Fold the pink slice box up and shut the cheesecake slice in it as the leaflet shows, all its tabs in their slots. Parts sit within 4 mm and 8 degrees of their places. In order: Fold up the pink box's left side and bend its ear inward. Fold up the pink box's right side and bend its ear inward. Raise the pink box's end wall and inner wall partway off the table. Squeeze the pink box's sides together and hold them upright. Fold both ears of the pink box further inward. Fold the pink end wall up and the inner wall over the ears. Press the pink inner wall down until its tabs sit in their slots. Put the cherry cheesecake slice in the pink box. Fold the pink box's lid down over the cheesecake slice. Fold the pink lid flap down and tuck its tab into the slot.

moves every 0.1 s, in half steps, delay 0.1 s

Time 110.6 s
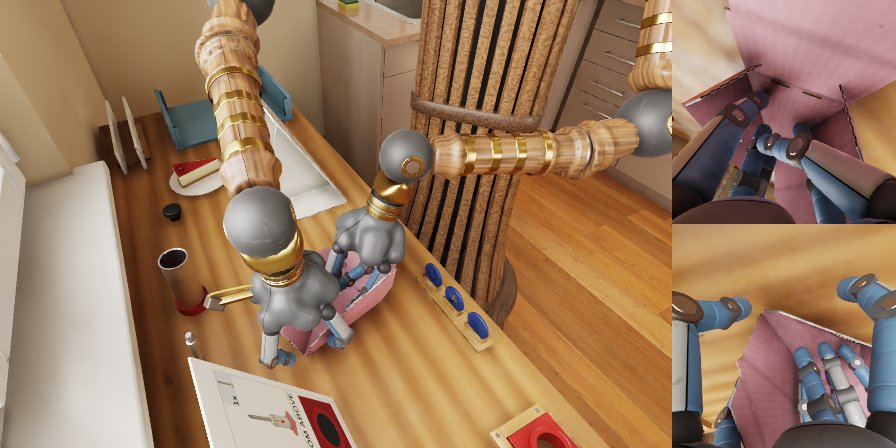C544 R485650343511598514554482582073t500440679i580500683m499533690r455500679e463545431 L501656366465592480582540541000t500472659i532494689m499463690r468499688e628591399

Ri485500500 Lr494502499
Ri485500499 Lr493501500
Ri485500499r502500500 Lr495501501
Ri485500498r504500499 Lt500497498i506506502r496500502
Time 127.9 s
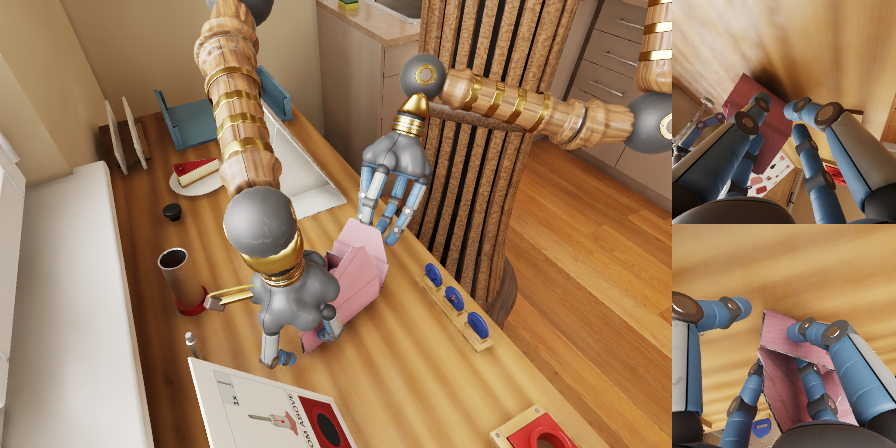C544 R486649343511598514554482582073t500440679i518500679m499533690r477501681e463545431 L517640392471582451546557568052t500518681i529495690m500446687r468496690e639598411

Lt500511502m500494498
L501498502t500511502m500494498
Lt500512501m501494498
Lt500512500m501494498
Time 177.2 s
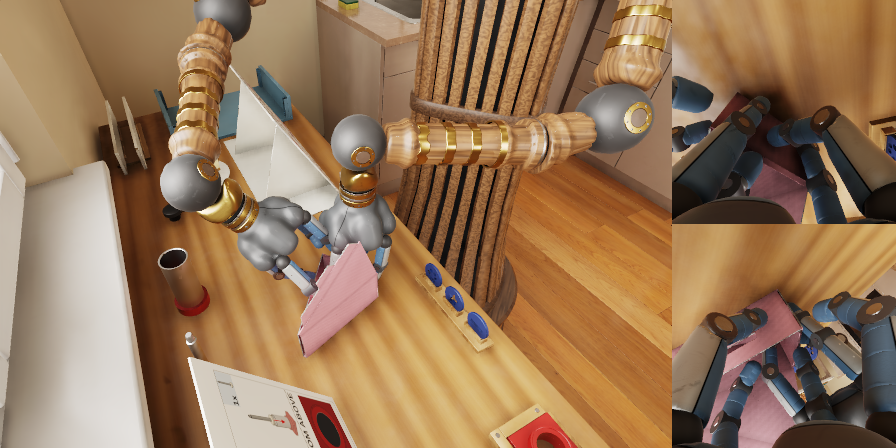C544 R490645373561578513577438516054t500461687i555500679m497534690r445500679e446562465 L506655378499600498558502581003t500489659i527491689m499466679r468498689e610588398

R498510501
hold
hold
hold
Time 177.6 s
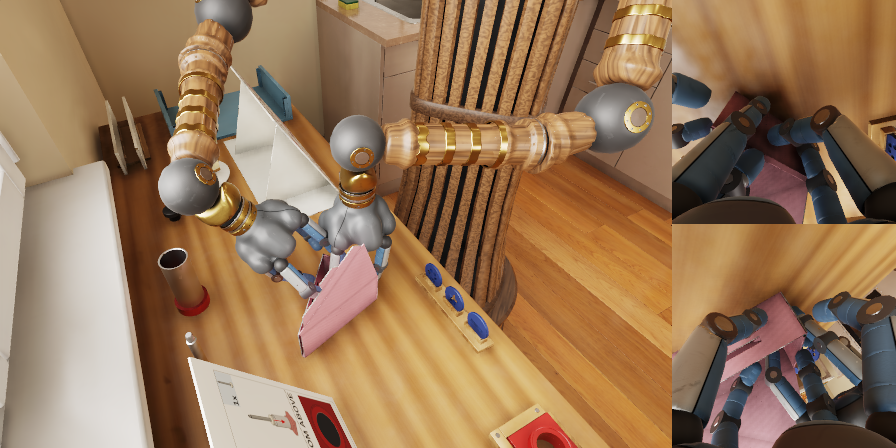C544 R489646373561578513577438516058t500461687i555500679m497538691r445500679e446562465 L506655377499600499558502582003t500489659i527491689m499466679r468498689e610588398

R503508501
R503510501
R501512502
R501514502
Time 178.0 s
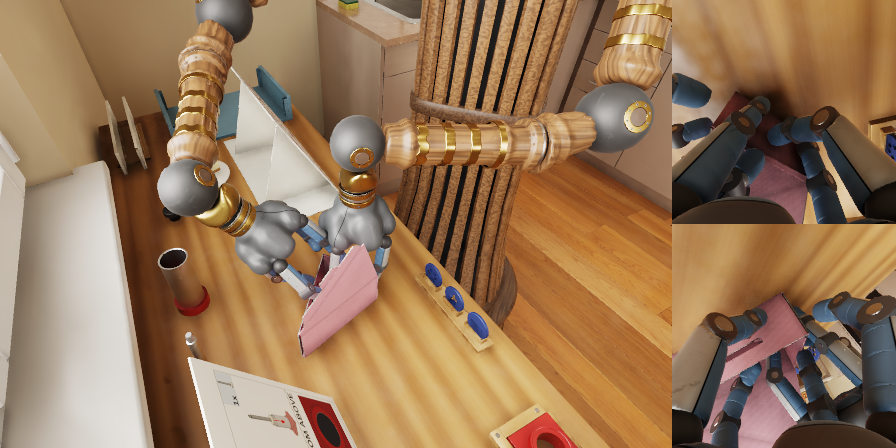C544 R489646373561578513576437516060t500460687i555500679m498540691r445500679e447562465 L506655377499600499558502582003t500489659i527491689m499466679r468498689e610588398

R503516501
R503516501 L503498501
hold
hold
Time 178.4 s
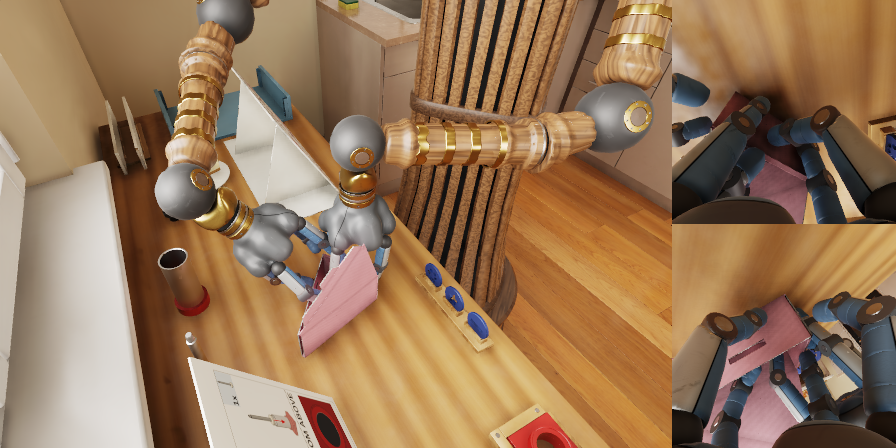C544 R488647372562577513576437516064t500460687i555500679m499544692r445500679e447562464 L506655378499600499558502582003t500489659i527491689m499466679r468498689e610588398

R506512504
Lt500504508m502503500
Lt500502507m502505499
Lt500501506m503506499
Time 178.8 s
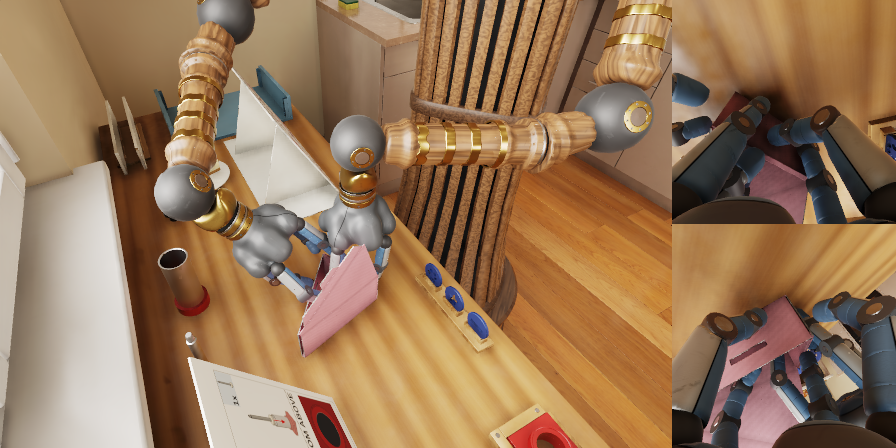C544 R488647372562577513576437516064t500460687i555500679m499544692r445500679e447563464 L506655378499600499558502582005t500491663i527491689m500466679r468498689e610588398

Lt500504506m503506498
R506510504 Lt500507506m502506498
R509502504 Lt500505503m501506497
R510492506 Lt500499498m501505497
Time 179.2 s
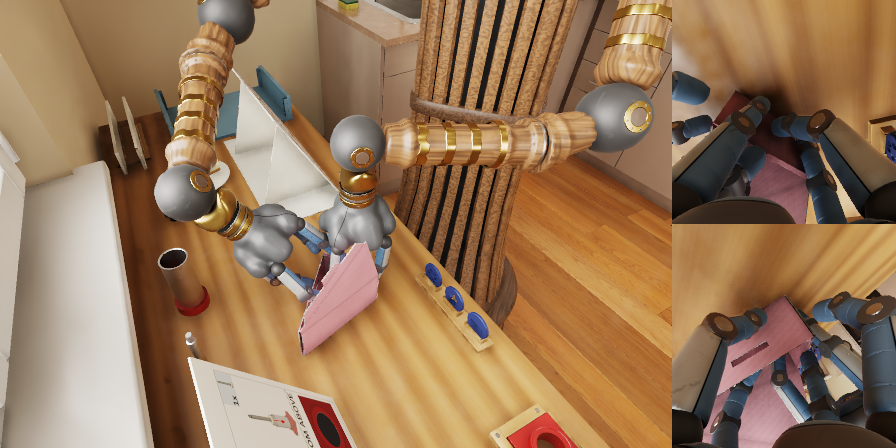C544 R488647373562577513576437516064t500460687i555500679m500544692r445500679e447563464 L506655377499600499558502582009t500497671i527491689m501468679r468498689e610588398

R511482508500504504500e488492508 Lm500504497
R507474510500506504500 Lt500497496m499502498
R495466512498506505500 Lt500498497m499500499
R482462513498504505500 Lm498499500
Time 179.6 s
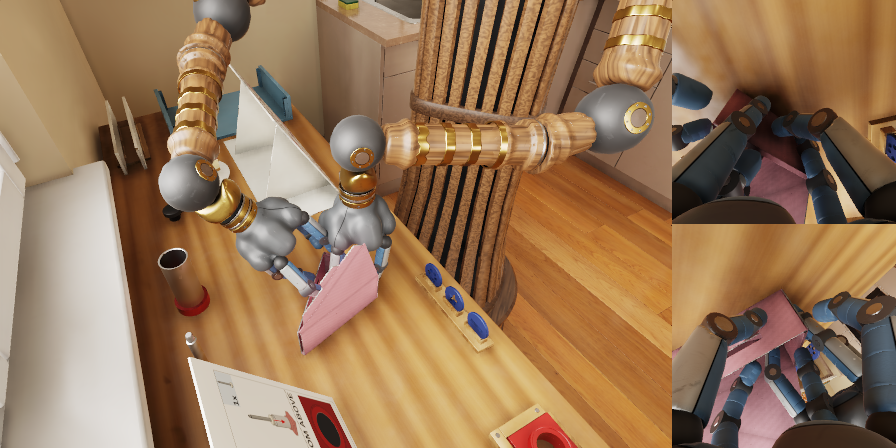C544 R489643374560579511578439514051t500461687i555500679m497531690r445500679e444561468 L506654378498600499558502581005t500494667i527491689m500469678r468498689e610588398

R464452514498496505500 Lm498498501
R447444511499486507500 Lt500499498m499497502
R442446509497480508500 Lm500498503
R447456506497482508500e480456483 Lt500499498m501500501
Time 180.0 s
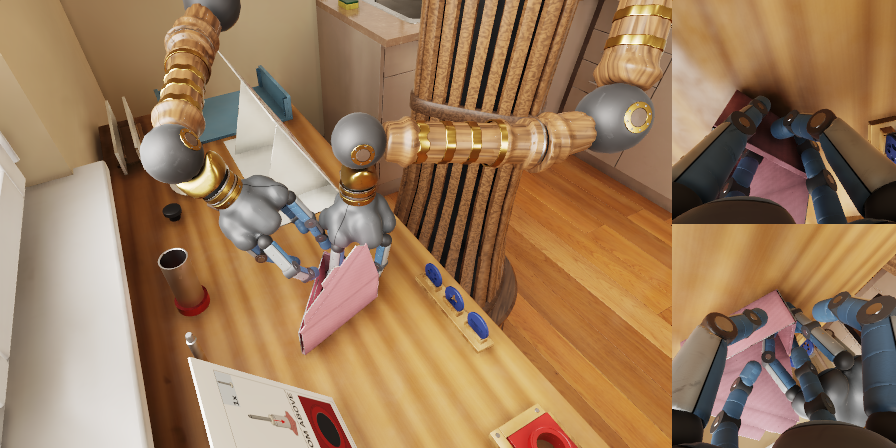C544 R480633376555582513580443519051t500461687i555500679m498531690r445500679e438555470 L506654378499600498558502581007t500493665i527491689m499466679r468498689e610588398

R469474505498490505500e488470486 Lt500499498m501502499
Lt500499498
Lt500498497
R503498501 Lt500500498m501502499
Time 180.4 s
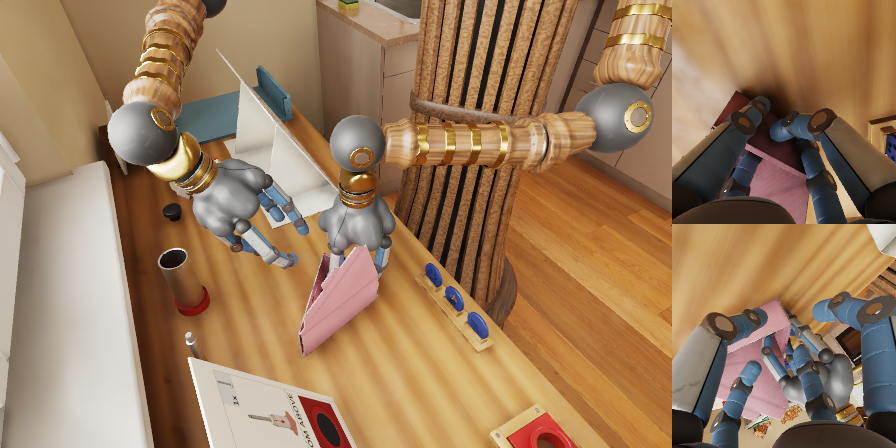C544 R474629377552584516580446524051t500461687i555500679m499532690r445500679e436551469 L506655377499600499558502582005t500492663i527491689m500467679r468498689e610588398

Lt500502499m501503498
hold
R504500503 L503498501t500500498m501503498
Lt500497497m501503499
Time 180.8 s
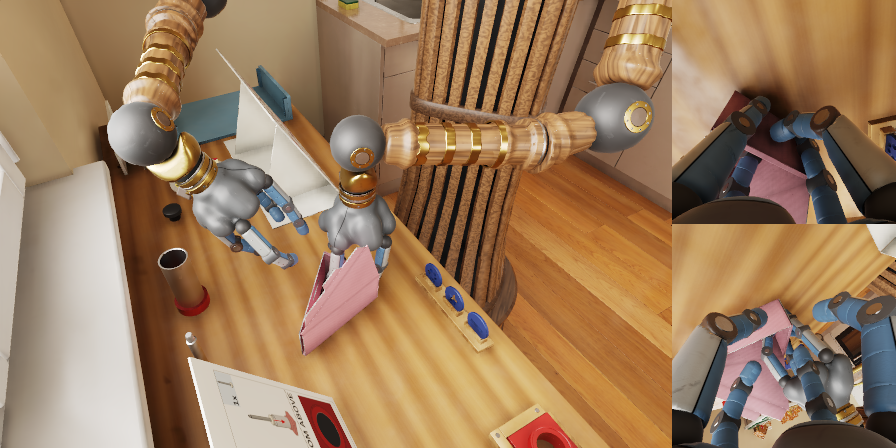C544 R473629377552584516580446524051t500461687i555500679m499532690r445500679e436551469 L506655377499600499558501582006t500493661i527491689m500468678r468498689e610588398

Lt500497499m501502500
Lt500495498m500501501
Lt500494497m499501502
Rt500507500i497501503r503501503 Lt500494497m499501501
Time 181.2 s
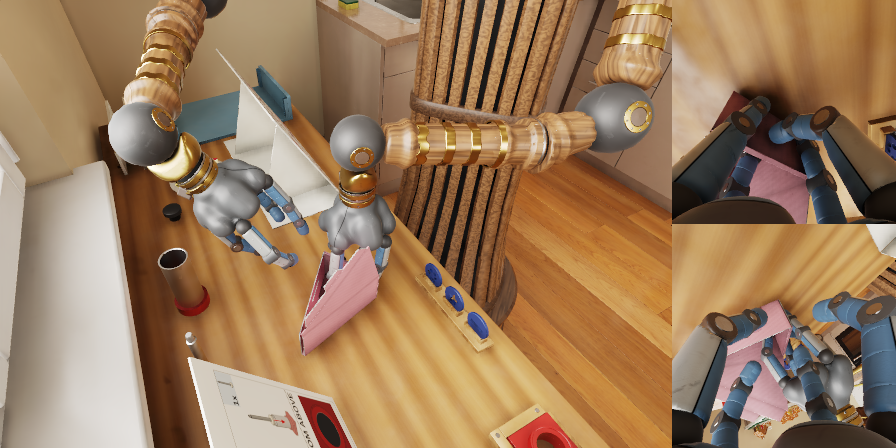C544 R474629377552584516580446524051t500461687i555500679m499532690r445500679e436551469 L506654377499600499558502582003t500489660i527491689m500467680r468498689e610588398

Rt500538491i479505510r521503511 Lt500495498m499502500
Rt500564474r521503510
Rt500552476
Rt500528483r507501500
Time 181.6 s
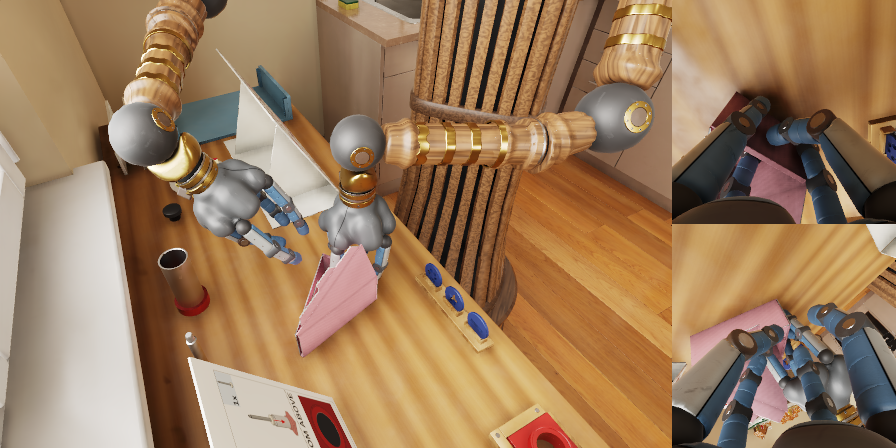C544 R474629377552584516580446524000t500512672i539504690m499532690r460503690e436551469 L506655377499600499558502582002t500487661i527491689m499465681r468498689e610588398

Rt500506496i494501500r506501499
Rt500505496i497500500
Ri498500500
Rr501500500
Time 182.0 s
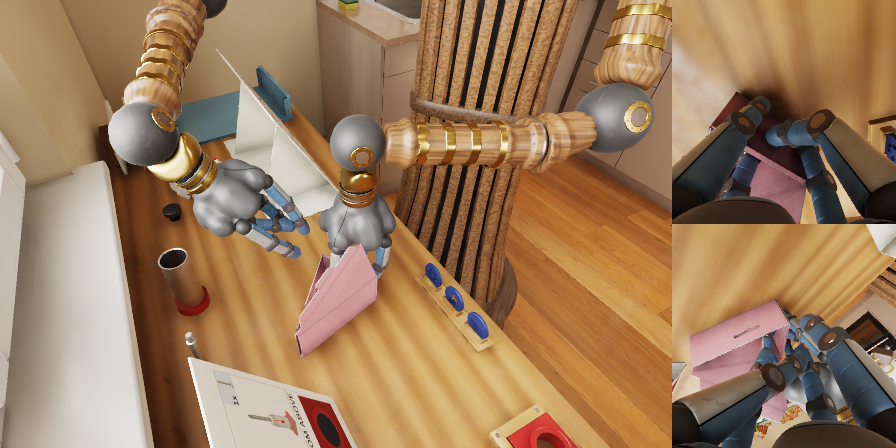C544 R474629377552584516580446524000t500525663i532505689m499534690r467504690e436551469 L506655377499600499558502582002t500487660i527491689m499465681r468498689e610588398

Lt500505505m500494500
Lt500518513m500494499
Lt500511504m500494499
Lt500511503m500493499
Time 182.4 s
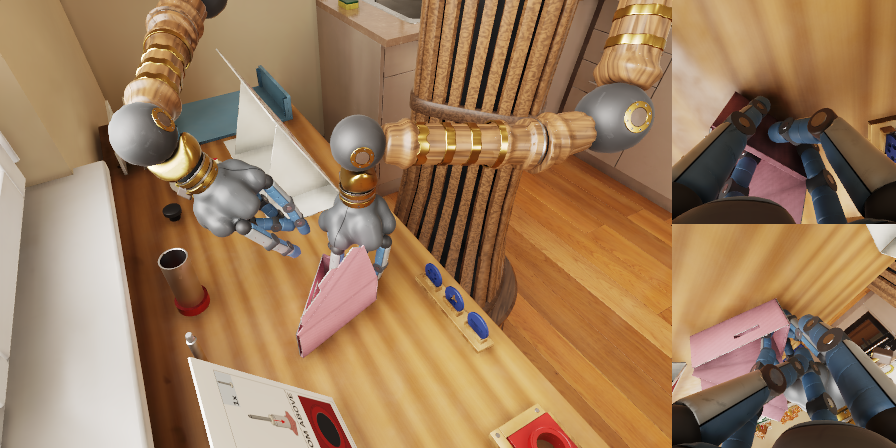C544 R474629377552584516580446524000t500525663i532505689m499534690r468504690e436551469 L506655377499600499558502582018t500498669i527491689m499460680r468498689e610588398

Lt500511503m500493499
Lt500511503
Lt500510503
Lt500510503m501499500
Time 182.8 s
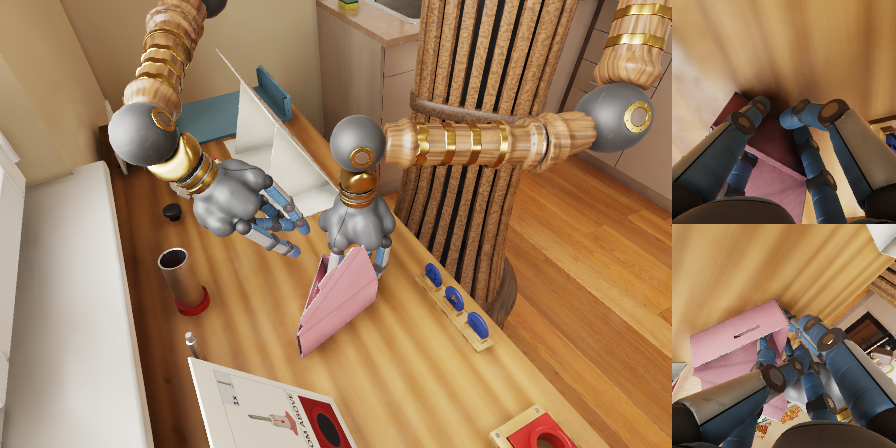C544 R474629377552584516580446524000t500525663i532505689m499534690r468504690e436551469 L506655377499600499558502582037t500510671i527491689m499453679r468498689e610588398

Lt500510502
Lt500510502
Lt500511501
Lt500515503
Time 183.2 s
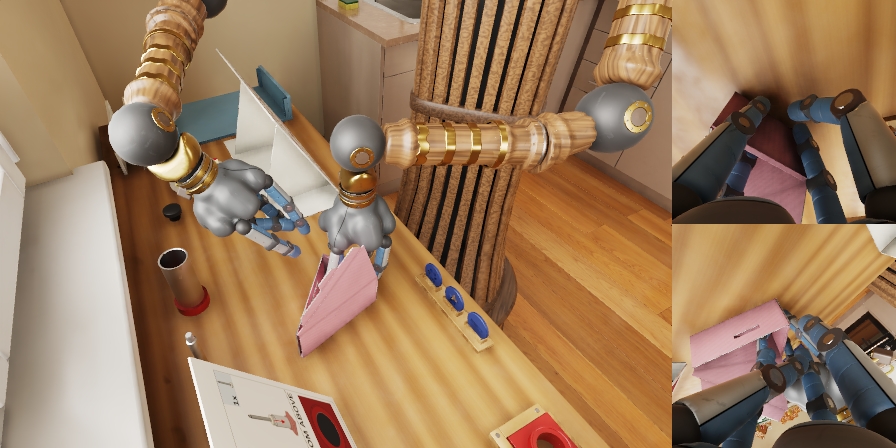C544 R474629377552584516580446524000t500525663i532505689m499534690r468504690e436551469 L506655377499600499558502582050t500523674i527491689m500453679r468498689e610588398

Lt500517504
hold
R494498514498498501500 L503490501
R480498532498496501500 L504478503
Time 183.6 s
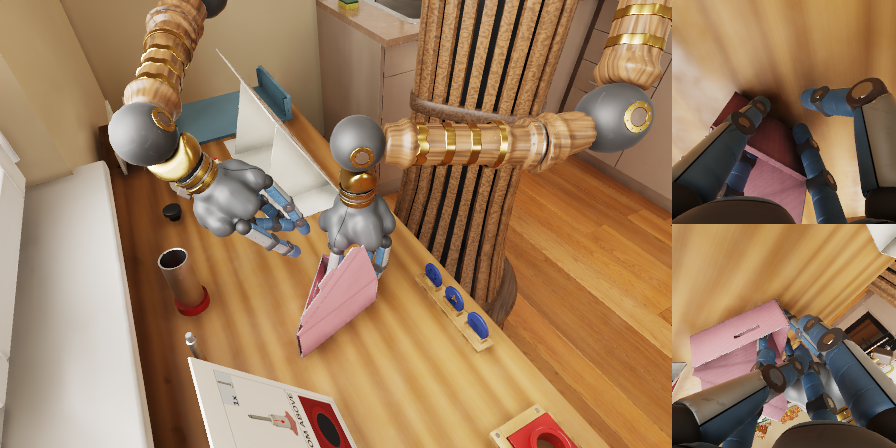C544 R473629377552584516580446525000t500525663i532505689m499534690r468504690e436551470 L506654377499600499558501582068t500541678i527491689m500453679r468498689e610588398

R463500550499496503500 L504460503
R454502564499496503500t500503497e480498548 L504442503t500501500
R447502572499494503500e477494556 L504430503
R444502575499494503500t500504496e480496557 L506428504
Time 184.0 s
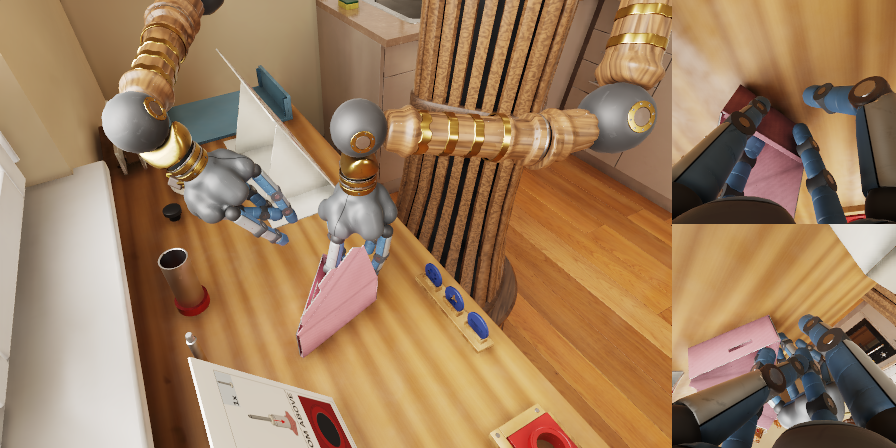C544 R464630389550585516580447528000t500525663i532505689m499534690r468504690e431551482 L506644378499600499558502582069t500542679i527491689m500453679r468498689e610586395

R446502574499494503500t500503498e482496558 L530438505500504504500
R446502574499494503500t500501499e484494557 L561454505497510513500
R447502573499492503500t500502498e487494554 L579468496496516520500e583548550
R449500573499492503500t500504497e488492551 L581472479496520522500e574560584
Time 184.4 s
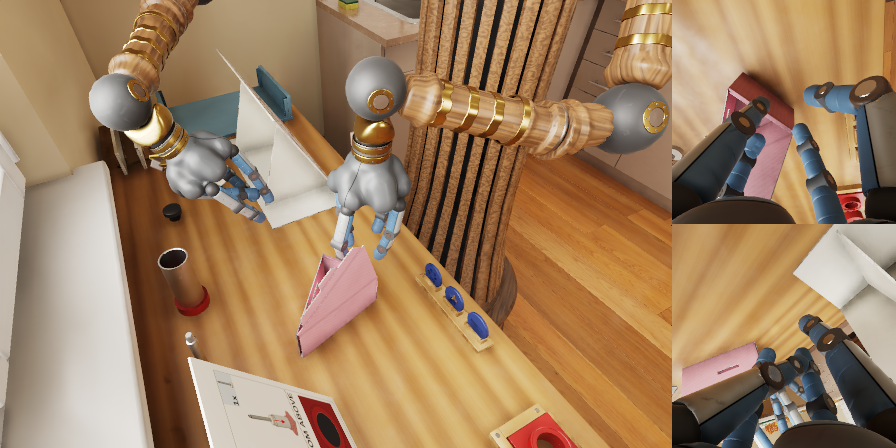C544 R451631405548586517580449532000t500525663i532505689m499534690r468504690e427550497 L514632378492600497562507578070t500542679i527491689m500453679r468498689e622592400

R447500572499494503500t500502498e489490550 L571480460494520523500e558550585
R443502573499494503500t500502498e490490552 L555490441494520523500e550530560
R441504574499494503500t500503497e492490551 L540500424492520524500e545514531
R443504574499494503500t500505496e493490548 L531506415492520524500e539506512
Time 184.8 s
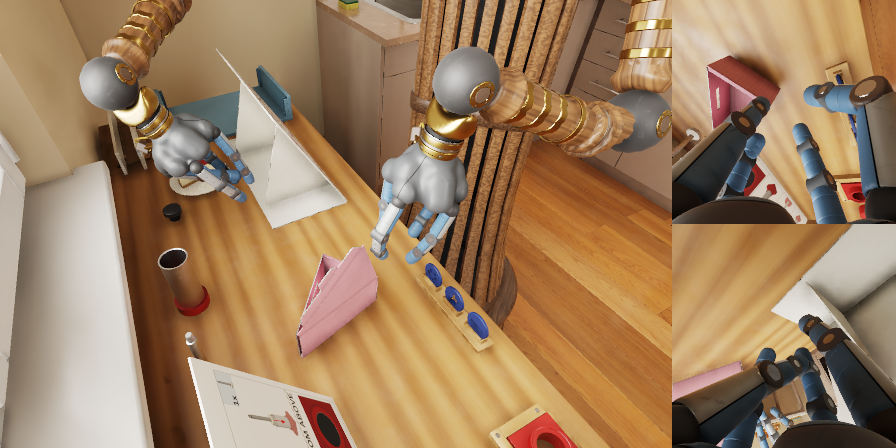C544 R439631421545587518579451537000t500525663i532505689m499534690r468504690e425548511 L527628368473596496570523568070t500542679i527491689m500453679r468498689e634600415

R445502573499494503500t500505496e495488547 L526508409490520525500e535500498
R446502574499492503500t500503497e496486545 L521510409490518525500e531494491
R446502574499492503500e497486544 L519510414490516525500e526492485
R446502574499494503500t500503497e497486544 L516508420489514523500
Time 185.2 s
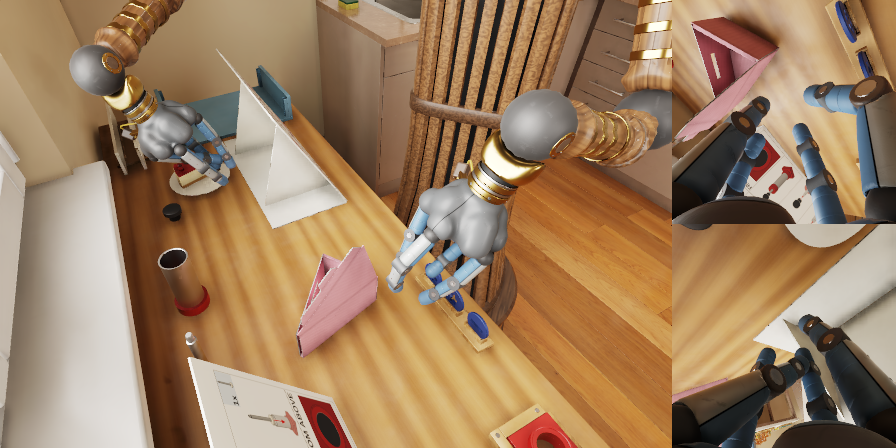C544 R426633437543588519578453541000t500526662i532505689m499535690r468504690e424546523 L531631348455589495573540555070t500542679i527491689m500453679r468498689e641599414

R444502575500494504500t500501499 L513508433490512521500
R444502575500494504500 L511506447492510515500
R447502572499494503500t500504496 L510502466494506510500
R452500565499494503500 L506500486
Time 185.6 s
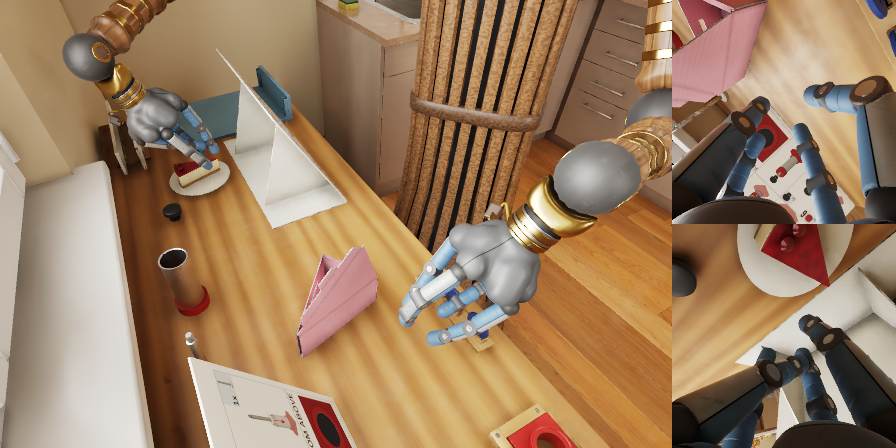C544 R413634453540589520577455545000t500525663i532505689m499535690r468504690e425543534 L533632334443582495572553545070t500542679i527491689m500453679r468498689e644598411

R460500554e498484519 L503500501499500503500
R469500545501496502500t500504496
R481498530 L503500501
R495498512m500498499
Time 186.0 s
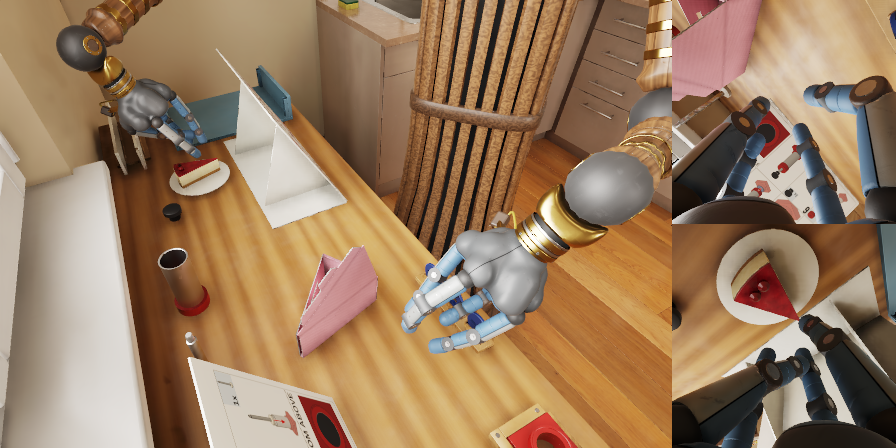C544 R404634464539590521576456548000t500526661i532505689m499535690r468504690e425541538 L533632334442581495571554545070t500542679i527491689m500453679r468498689e644598412

Rt500505496
Rt500505496
Rt500503497m501499500
Rt500501498
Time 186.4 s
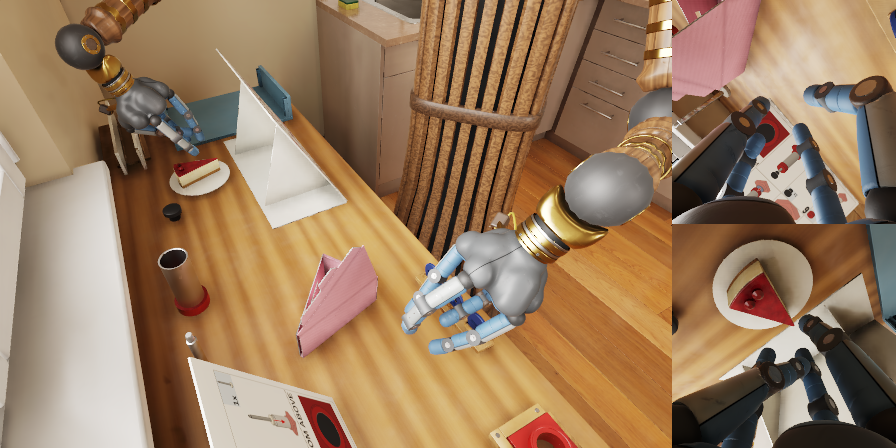C544 R404634465539590521576456548000t500528660i532505689m499535690r468504690e425540538 L533632333442581494571554545070t500542679i527491689m500453679r468498689e644598412

Rm500499500
Rt500500499 L504498503
Rt500500501 L504498503
Rt500501499m500498499
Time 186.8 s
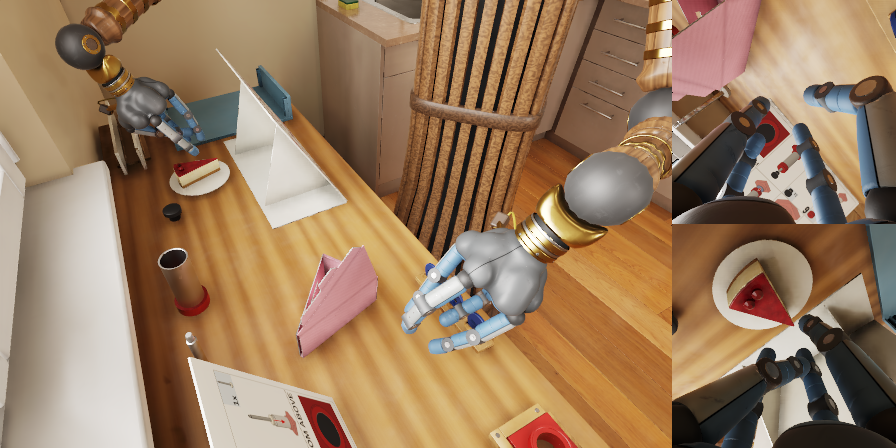C544 R404634465539590521576456548000t500527661i532505689m499536690r468504690e425540538 L533632334442581494571554545070t500542679i527491689m500453679r468498689e644598412

Rt500501499
Rt500502498m500498500
R504504503t500503498m500494499
R508528503m500498500
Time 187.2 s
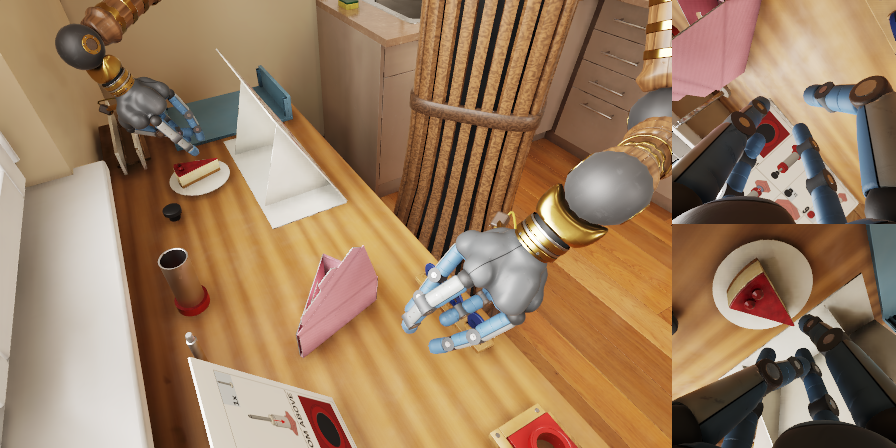C544 R404634465539590521576456548000t500527661i532505689m499536690r468504690e425541538 L533632334442581494571554545070t500542679i527491689m500453679r468498689e644598412

R513550503t500502499m500497500
R510552502t500502498
R504540500t500501499m500495499
R497528499499500503500t500501500m500496499
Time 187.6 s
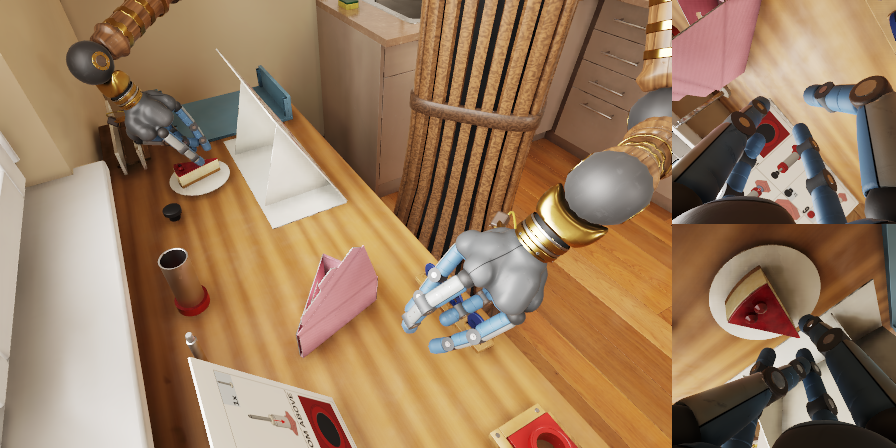C544 R405644465539590521576456548000t500528661i532505689m499538691r468504690e427546536 L533632334442581494571554545070t500542679i527491689m500453679r468498689e644598412

R494520496t500502498
R491512496t500500499m500496499
R489504492t500499501e493496477
R490500494t500502498
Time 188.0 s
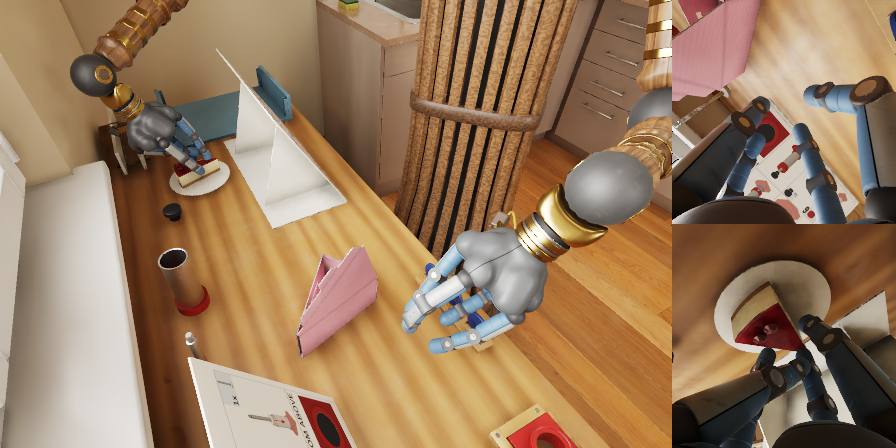C544 R403649464539590521576456548000t500527661i532505689m499536690r468504690e427547533 L533632334442581494571554545070t500542679i527491689m500453679r468498689e644598412

R491498496t500501499
Rt500502497m500497499
Rt500501498
Rt500500499
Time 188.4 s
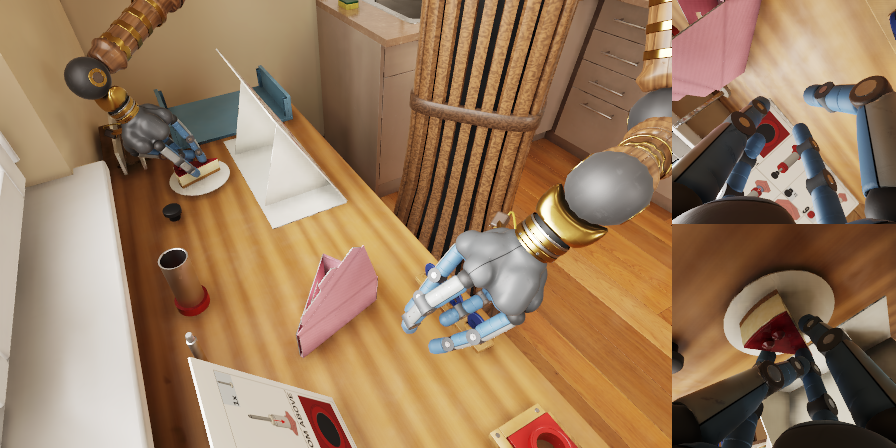C544 R401649463538590521576456548000t500527661i532505689m499535690r468504690e426547531 L533632334442581494571554545070t500542679i527491689m500453679r468498689e644598412

Rt500501499m500499500
Ri506495501m500499500r494496501
Rt500502498i486495496r513496496
Rt500503498m500497500
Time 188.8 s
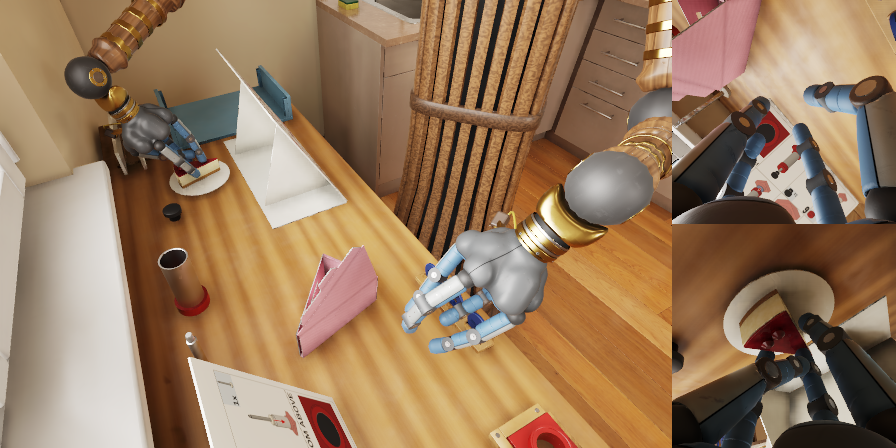C544 R401649463538590521576457548000t500527660i529501689m499536690r471500689e426547531 L533632334442581494571554545070t500542679i527491689m500453679r468498689e644598412

Ri485499495r514500496
Ri485499495r515500495
Ri485499495r515500495
hold
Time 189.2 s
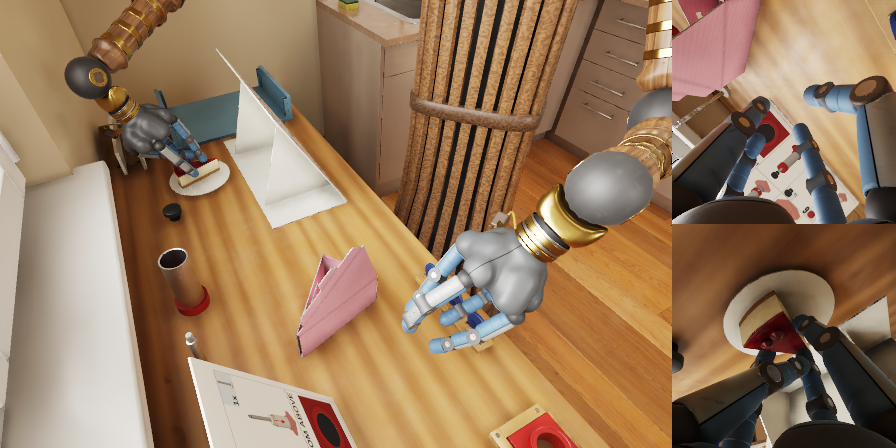C544 R401649463538590521576457548000t500527661i527500688m499537691r472500689e426547531 L533632334442581494571554545070t500542679i527491689m500453679r468498689e644598412

hold
Rr515500495
hold
hold
R503490501
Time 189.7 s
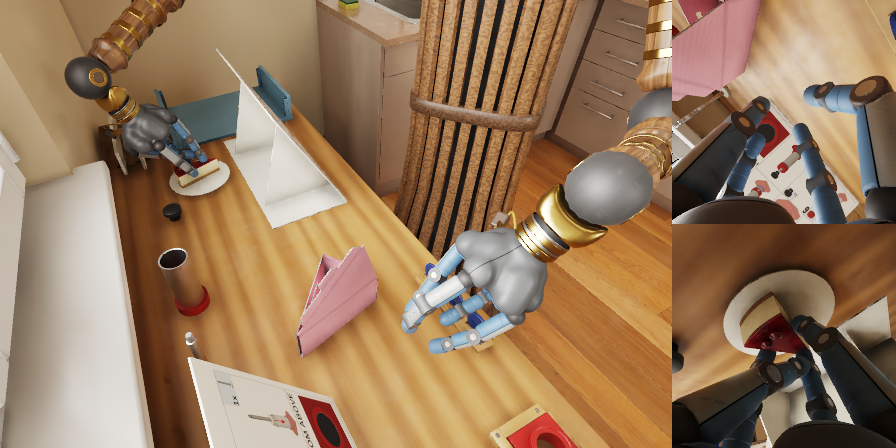C544 R401649463538590521576457548000t500527661i526499688m499537691r473500688e426547531 L533632334442581494571554545070t500542679i527491689m500453679r468498689e644598412

R503482501
R503470501
R503462496500502500500
R506458477500510500500
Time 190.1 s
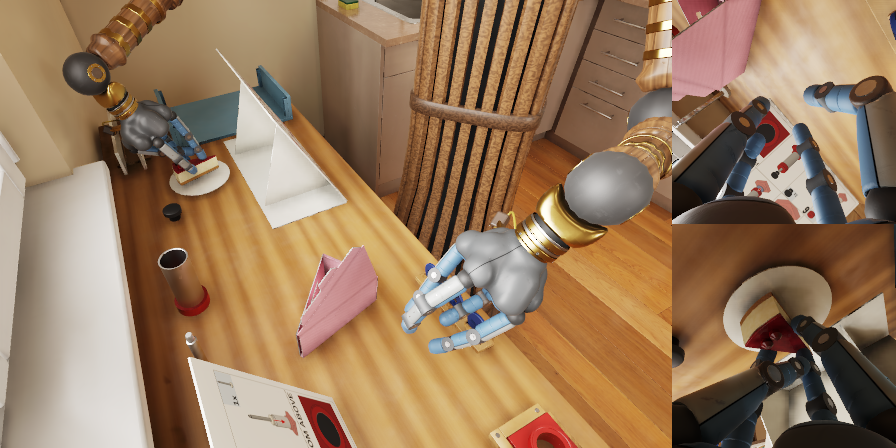C544 R402645463538590521576457548000t500527661i526499688m499537691r474500688e425545533 L533632334442581494571554545070t500542679i527491689m500453679r468498689e644598412

R512462453500516500500
R515470445500518500500
R519474448500518500500e492496471
R519474453500518500500
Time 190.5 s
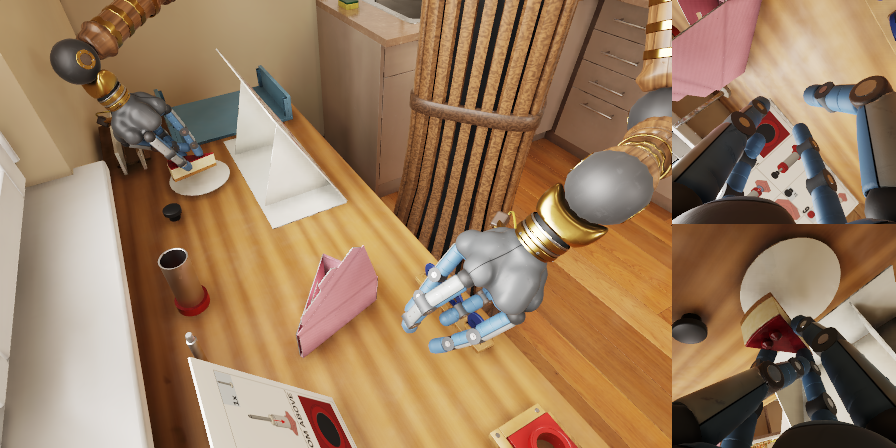C544 R404638453540590516581457539000t500527661i525499688m499537691r474500688e424544529 L533632334442581494571554545070t500542679i527491689m500453679r468498689e644598412

R520472450500518500500
R529470434499524498500
R539466418500530500500
R544466410500534500500e499506462
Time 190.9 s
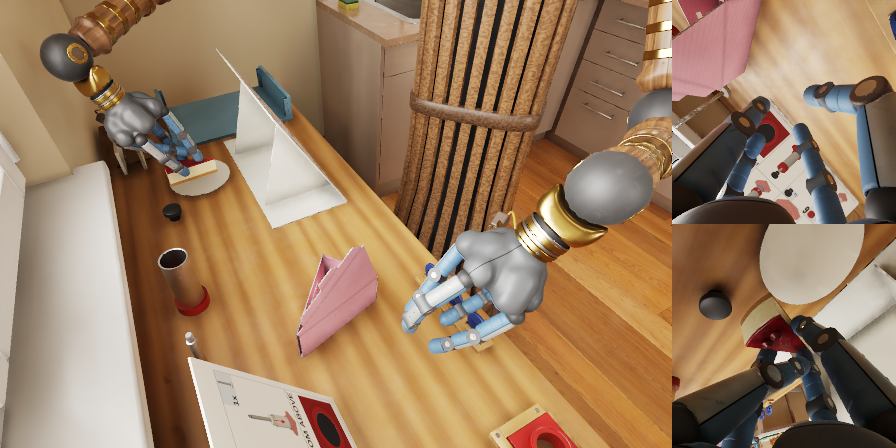C544 R409632440543590510587456524000t500527661i525499688m499537691r474500688e424545523 L533632334442581494571554545070t500542679i527491689m500453679r468498689e644598412

R547468411498534501500e499504467
R550470417498534501500e501508470
R550472421497534499500e503512471
R552476425499534498500e506514472
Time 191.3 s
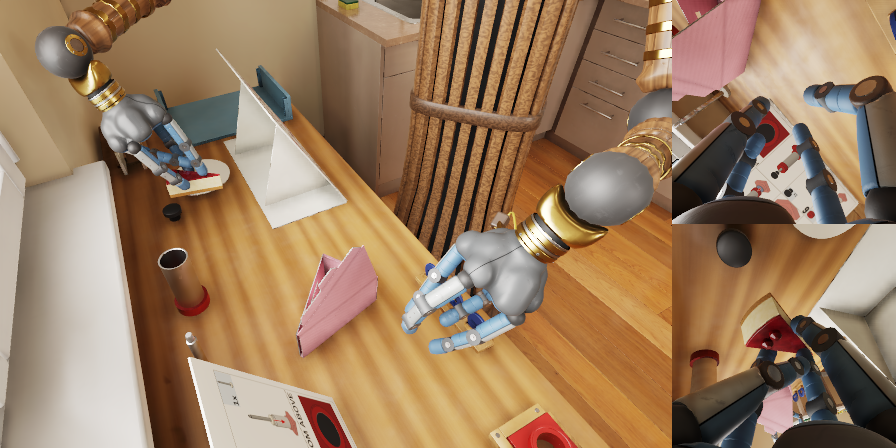C544 R419626420543590499590457501000t500527661i525499688m499537691r474500688e424546518 L533632334442581494571554545070t500542679i527491689m500453679r468498689e644598412

R553476427500534500500e506514472
R553478428498534501500e507514474
R555482432497534499500e508514476
R555482436497536499500
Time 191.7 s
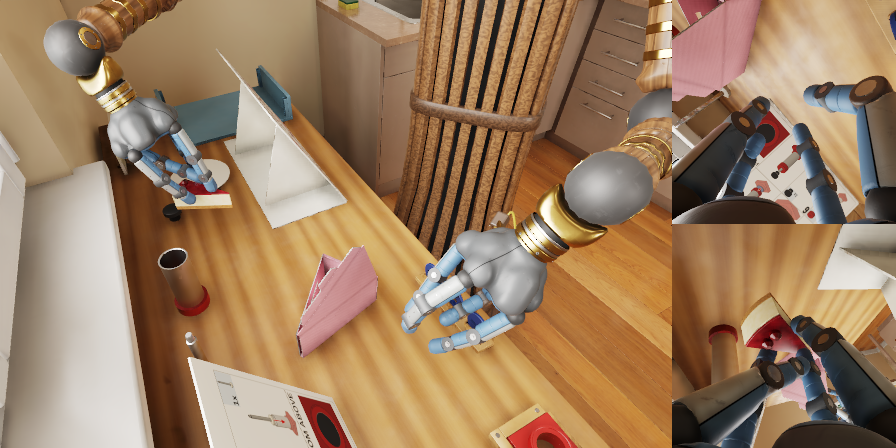C544 R430622403541590488588457478000t500527661i525499688m499537691r474500688e425549513 L533632334442581494571554545070t500542679i527491689m500453679r468498689e644598412

R556484438500536500500
R556486443500534500500
R558488446498534501500e509516478
R557488449498534501500e508514480
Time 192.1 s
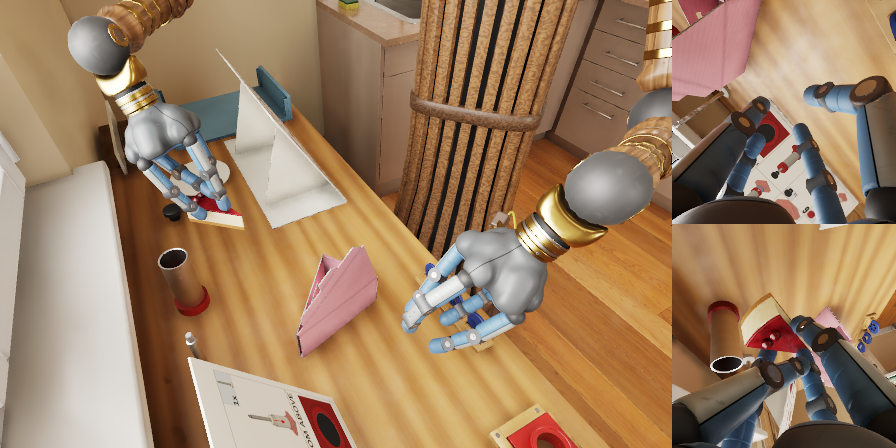C544 R441619389537590478579457456000t500527661i525499688m499537691r474500688e427553509 L533632334442581494571554545070t500542679i527491689m500453679r468498689e644598412

R559490452497534499500e511518477
R559492457499534498500
R559492461500534500500
R558494464498534501500
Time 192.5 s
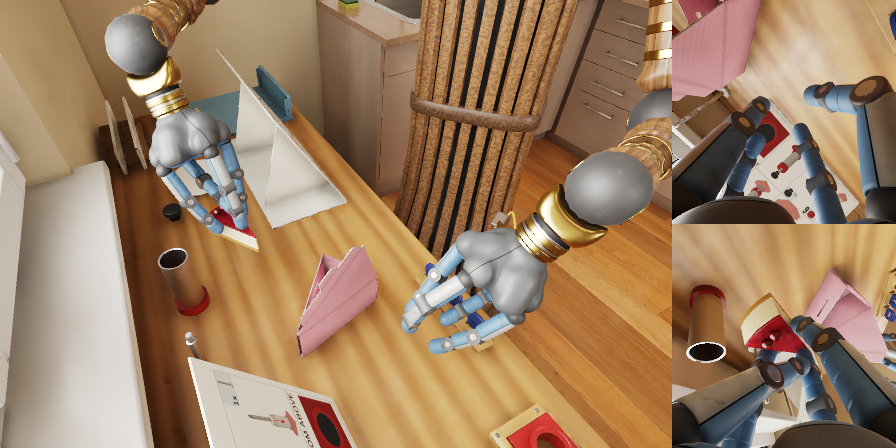C544 R453617378530590469565457437000t500527661i525499688m499537691r474500688e430557504 L533632334442581494571554545070t500542679i527491689m500453679r468498689e644598412

R560496468498534501500
R560498472500534500500
R558498477500534500500
R556500483498534501500e522526478
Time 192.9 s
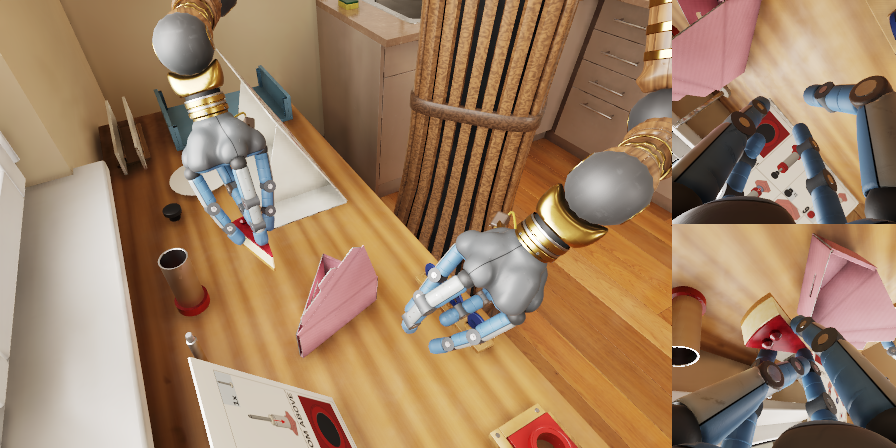C544 R465617371520590462547457423000t500527661i525499688m499537691r474500688e435563500 L533632334442581494571554545070t500542679i527491689m500453679r468498689e644598412

R557500485498534501500
R555502490495534498500
R553506494489534496500
R549506500486534498500
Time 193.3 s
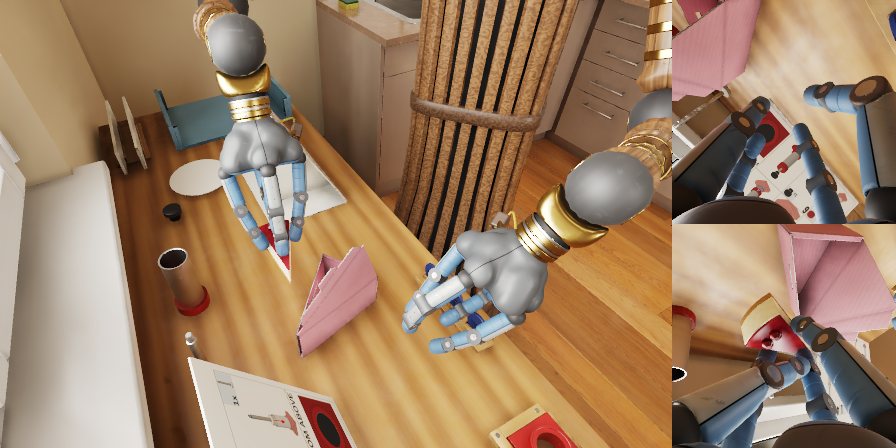C544 R476618367510589456525455414000t500527661i525499688m499537691r474500688e442572499 L533632334442581495571554545070t500542679i527491689m500453679r468498689e644598412

R548506503482534500500
R546506506480534501500
R544506507480534501500 L501498502
R540508509480534501500
